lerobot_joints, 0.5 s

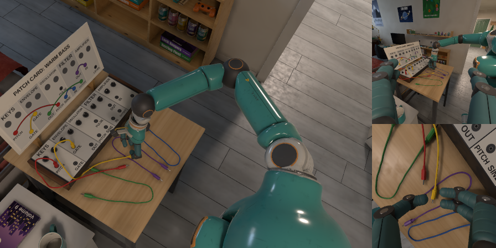R joints 65 69 -62 103 86 -69 92, 475 -240 62, 9 22 -97, 71 -70 -9, 19, tips 0 -18 130, 12 17 131, -12 18 130. L joints 16 37 34 132 -62 78 -120, 326 207 350, 28 -96 -7, -96 -28 -2, 126, tips 0 75 145, 12 -74 147, -12 -74 147. Torso joints 475. Base. Camera 286 175 1071, 3 -51 -86, -93 -33 15
{"right_j1.pos": 65.4, "right_j2.pos": 69.0, "right_j3.pos": -61.6, "right_j4.pos": 102.9, "right_j5.pos": 86.2, "right_j6.pos": -69.0, "right_j7.pos": 91.9, "right_grip.pos": 15, "right_thumb_x.pos": 0.0, "right_thumb_y.pos": -18.5, "right_thumb_z.pos": 129.8, "right_index_x.pos": 11.5, "right_index_y.pos": 17.2, "right_index_z.pos": 130.6, "right_middle_x.pos": -11.5, "right_middle_y.pos": 17.5, "right_middle_z.pos": 130.5, "left_j1.pos": 16.3, "left_j2.pos": 37.2, "left_j3.pos": 34.1, "left_j4.pos": 132.2, "left_j5.pos": -62.0, "left_j6.pos": 78.3, "left_j7.pos": -120.3, "left_grip.pos": 100, "left_thumb_x.pos": 0.0, "left_thumb_y.pos": 75.2, "left_thumb_z.pos": 145.4, "left_index_x.pos": 11.5, "left_index_y.pos": -74.1, "left_index_z.pos": 146.5, "left_middle_x.pos": -11.5, "left_middle_y.pos": -74.1, "left_middle_z.pos": 146.5, "t1.pos": 474.5, "forward.pos": 0.0, "left.pos": 0.0, "turn_left.pos": 0.0}

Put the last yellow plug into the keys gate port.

{"right_j1.pos": 70.3, "right_j2.pos": 62.9, "right_j3.pos": -67.2, "right_j4.pos": 101.9, "right_j5.pos": 79.6, "right_j6.pos": -81.0, "right_j7.pos": 107.6, "right_grip.pos": 15, "right_thumb_x.pos": 0.0, "right_thumb_y.pos": -18.7, "right_thumb_z.pos": 129.8, "right_index_x.pos": 11.5, "right_index_y.pos": 17.8, "right_index_z.pos": 130.9, "right_middle_x.pos": -11.5, "right_middle_y.pos": 17.3, "right_middle_z.pos": 130.3, "left_j1.pos": 16.3, "left_j2.pos": 37.2, "left_j3.pos": 34.1, "left_j4.pos": 132.1, "left_j5.pos": -62.0, "left_j6.pos": 78.3, "left_j7.pos": -120.3, "left_grip.pos": 100, "left_thumb_x.pos": 0.0, "left_thumb_y.pos": 75.2, "left_thumb_z.pos": 145.4, "left_index_x.pos": 11.5, "left_index_y.pos": -74.1, "left_index_z.pos": 146.5, "left_middle_x.pos": -11.5, "left_middle_y.pos": -74.1, "left_middle_z.pos": 146.5, "t1.pos": 474.5, "forward.pos": -0.1, "left.pos": -0.1, "turn_left.pos": 0.0}
